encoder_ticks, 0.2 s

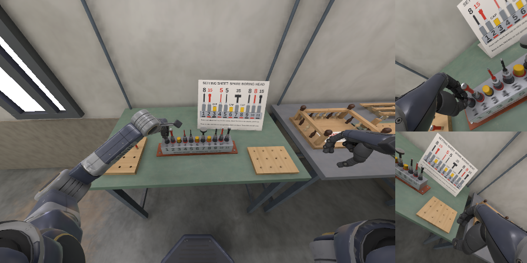R joints 101 71 -51 111 83 -95 1, 348 -443 257, 0 1 -100, 100 0 0, 36, tips 15 21 125, 24 72 126, 7 72 125, -10 40 66, -21 40 59. L joints 41 59 -72 99 30 -82 47, 563 160 125, 6 0 -100, -100 -4 -6, 3, tips 15 -37 125, 24 -54 125, 6 -54 125, -10 -43 58, -22 -41 52. Torso joints 613. Base. Head 0 46. Camera 114 -1 616, 70 0 -72, 0 -100 0
3200,2852,1462,3314,2991,972,2055,36,15,21,125,24,72,126,7,72,125,-10,40,66,-21,40,59,2509,2724,1224,3173,2391,1111,2586,3,15,-37,125,24,-54,125,6,-54,125,-10,-43,58,-22,-41,52,613,0,0,2048,2046,2568

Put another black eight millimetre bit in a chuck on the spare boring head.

3200,2852,1463,3314,2991,972,2056,36,15,21,125,24,72,126,7,72,125,-10,40,66,-21,40,59,2511,2724,1225,3176,2391,1109,2587,8,15,-34,125,24,-58,125,6,-57,125,-10,-43,58,-22,-41,52,613,0,0,2048,2045,2569
